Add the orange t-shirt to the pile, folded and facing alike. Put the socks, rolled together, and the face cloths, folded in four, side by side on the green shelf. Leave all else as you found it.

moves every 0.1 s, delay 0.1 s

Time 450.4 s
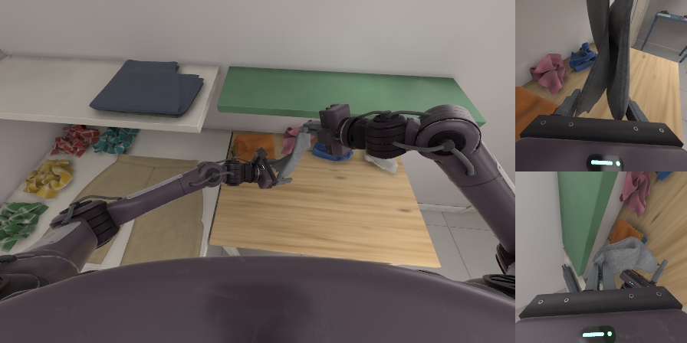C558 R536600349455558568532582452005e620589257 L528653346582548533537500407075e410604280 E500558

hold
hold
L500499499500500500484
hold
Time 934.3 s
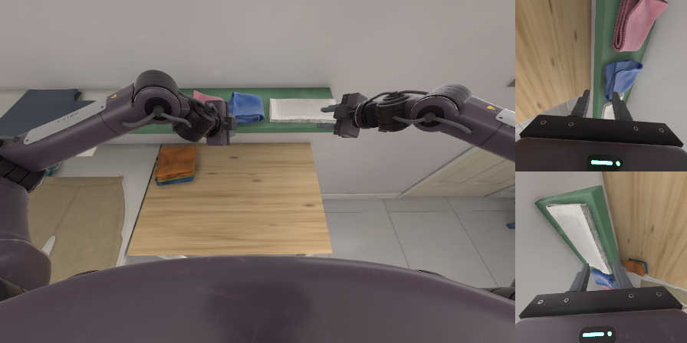C558 R553610369455565561476558422042e628553265 L481611361523571566501432573040e394567291 E500558

R505496505494513504500 L486497486
R505497506493514505500 L485498485
R505497507493515505500 L485498485
R506498507492515505500 L484499486
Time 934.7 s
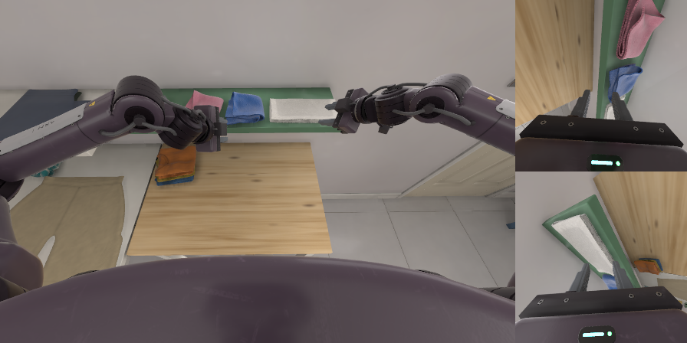C558 R556609372462568563457548423042e627553268 L476610355523571566501432573040e388566286 E500558

R507498508492515505500 L484499486
R507498508492515505500 L484499486500500498500
R506498508492515505500 L484499486500500496500
R506499507492515505500 L482500486499501496500
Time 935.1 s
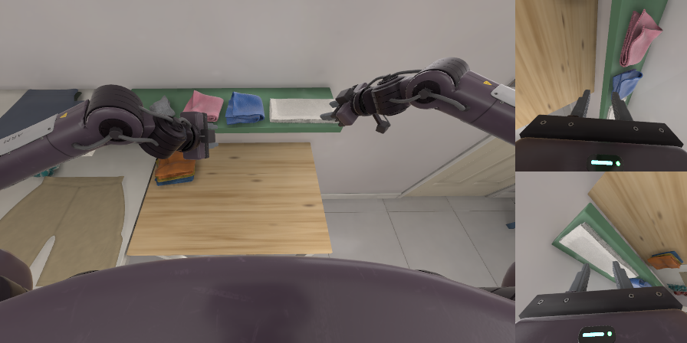C558 R559609376471573562437534431042e624552273 L469609349524571566500432573040e382565277 E500558

R507499507492515505500e490493516 L482500486499501496500
R508499508493516506500e491495516 L482500487500500495500
R508499509494516506500 L483500487500500495500
R508501508495515506500 L483500487499501495500
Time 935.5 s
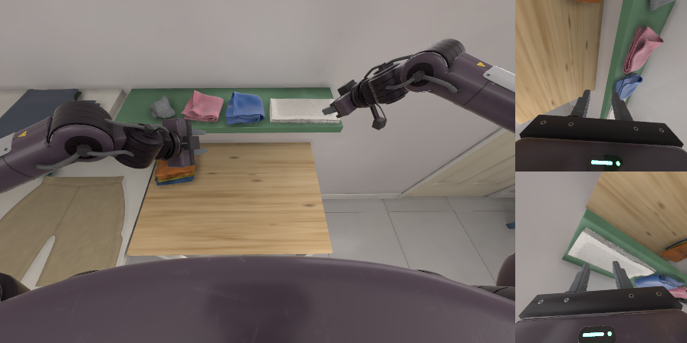C558 R563608381479578559419520445042e621550279 L461610344529570565495433574040e375561262 E500558

R509501508495515507500 L483501488499501496500
R509502508495515507500 L483501488500500496500
R508502508495515507500 L483501488500500496500
R508502507495514506500 L483502489499501496500
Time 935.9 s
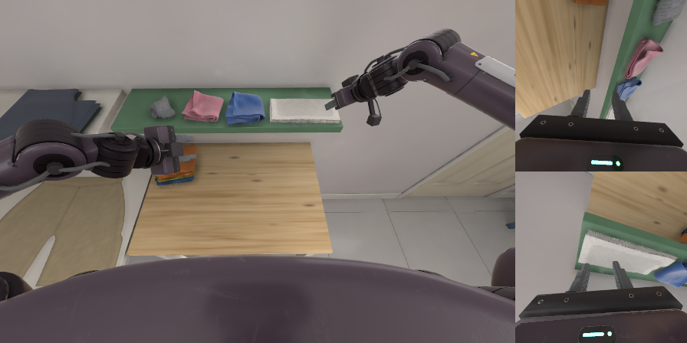C558 R567609385485581557407507464042e619551283 L454610339534568565491434575040e371554247 E500558

R508503508496514506500 L484502490499501496500
R507504508496513506500 L484502490500500496500
R507505507496512505500 L485502490500500496500
R506505506496512505500 L486502491500500496500
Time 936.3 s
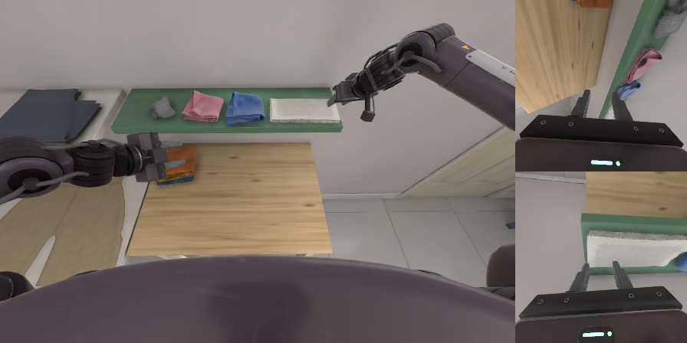C558 R570611389488583554401496485042e616552287 L446611335538567564488435575040e371547235 E500558

R505505507497511505500 L487502493500500497500
R504506506498508504500 L488502493499500498500
R504510505498506502500e493501508 L489502493499501498500
R503516505499503501500e493502507 L490502494500501497500e502498492
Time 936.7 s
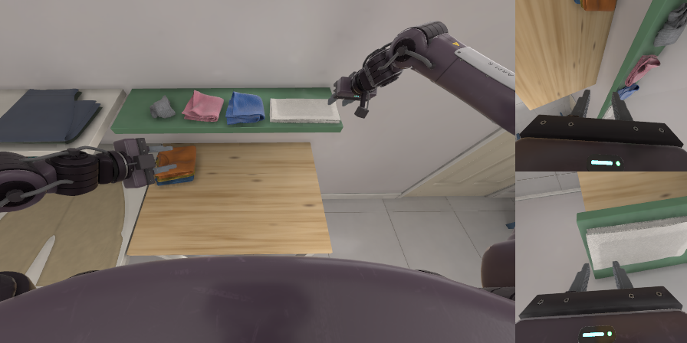C558 R572614392491585551401489501042e613553290 L440612332542565563485436576040e372542228 E500558

R503519505 L492502495500500498500
R502513502 L495500497
hold
hold
